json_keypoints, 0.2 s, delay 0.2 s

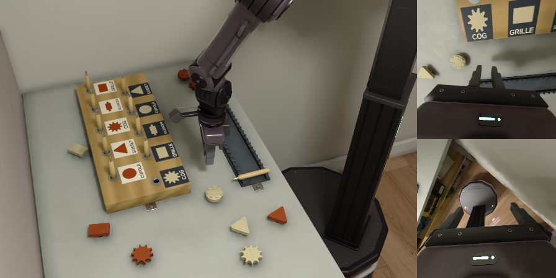R 278 -131 988, 0 0 -100, 0 -100 0, 110. L 223 456 872, 4 3 -100, 59 -81 0, 22. Base. Camera -206 1250 1788, 34 -64 -69, -88 -48 0
{"right": {"points": [278.1, -130.4, 1108.4, 277.8, -65.6, 988.3, 277.8, -195.6, 988.5]}, "left": {"points": [217.9, 452.0, 992.0, 235.2, 438.5, 872.1, 210.1, 472.7, 872.2]}, "base": [0.0, 0.0, 0.000]}

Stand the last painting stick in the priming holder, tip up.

{"right": {"points": [278.0, -130.5, 1108.4, 277.8, -65.6, 988.4, 277.8, -195.6, 988.4]}, "left": {"points": [200.2, 461.1, 987.1, 190.8, 425.4, 870.9, 162.7, 457.2, 871.2]}}
